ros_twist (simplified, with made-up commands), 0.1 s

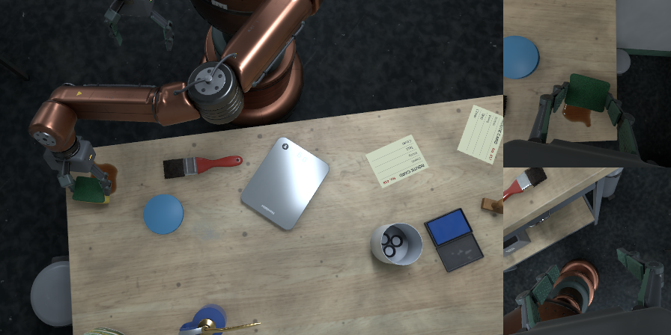R 390 -58 119, 24 14 -96, 51 -86 0, 126. L 783 56 59, 32 19 -93, 51 -86 0, 80. Camera 643 500 1159, -14 -12 -98, -60 80 -1

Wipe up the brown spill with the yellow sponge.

right_twist: {linear: {x: 0.000, y: 0.000, z: 0.000}, angular: {x: 0.00, y: 0.00, z: 0.00}}
right_gripper: {position: 0.126}
left_twist: {linear: {x: 0.000, y: -0.003, z: -0.004}, angular: {x: 0.00, y: 0.00, z: 0.00}}
left_gripper: {position: 0.079}
